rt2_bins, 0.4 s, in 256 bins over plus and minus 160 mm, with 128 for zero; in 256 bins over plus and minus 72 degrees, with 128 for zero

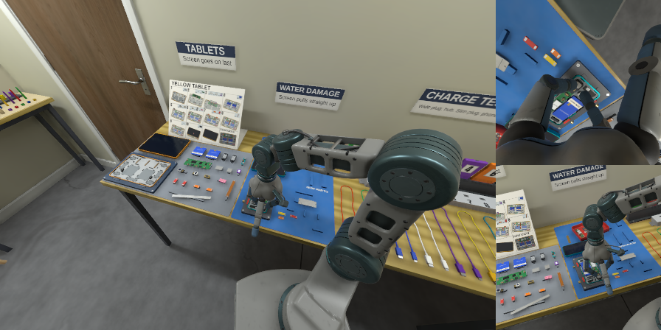R 383 93 51, 0 -1 -100, 32 95 -1, 13, tips 0 -16 157, 124 0 138, 0 16 157, -124 0 138. Base. Camera 21 161 632, 70 -2 -72, -3 -100 0

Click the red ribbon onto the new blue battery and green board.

0 116 77 137 129 128 129 231 128 128 128 128 128 128 128 129 128 128 128 128 128 128 128
